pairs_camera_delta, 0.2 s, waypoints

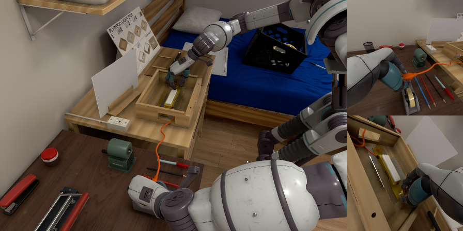R 17 -168 1262, -11 62 77, -95 16 -26, 17, tips 20 40 153, 34 78 154, 9 76 154. L -71 229 749, 5 28 96, 96 25 -13, 10, tips 22 -35 153, 24 -75 155, 9 -56 78. Base. Camera 764, 4 -75 -66

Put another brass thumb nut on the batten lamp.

R: position x=+1 y=+9 z=+7 rotation rx=-0.5 ry=+5.7 rz=+4.1 grip=-15 thumb thumb_x=+3 thumb_y=+16 thumb_z=-5 index index_x=-1 index_y=-7 index_z=-2 middle middle_x=+0 middle_y=-6 middle_z=-2 | L: position x=+0 y=+0 z=+1 rotation rx=-0.1 ry=-0.1 rz=+0.0 grip=-10 thumb thumb_x=+2 thumb_y=-23 thumb_z=-7 index index_x=+3 index_y=+22 index_z=-8 middle middle_x=+0 middle_y=+0 middle_z=+1 | base forward=+0 left=+0 turn_left=-0.1
